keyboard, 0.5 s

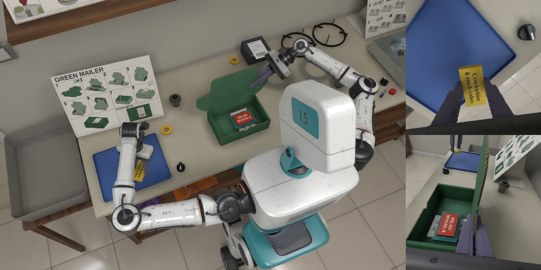R 192 1118 872, -76 58 -31, -38 0 92, 3. L -283 1193 503, -5 99 -14, 96 1 -27, 43. Base. Camera 1280, -2 87 48, 100 2 0

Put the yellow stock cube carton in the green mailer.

R> x3 L> d91 r11 w38 e42 x8
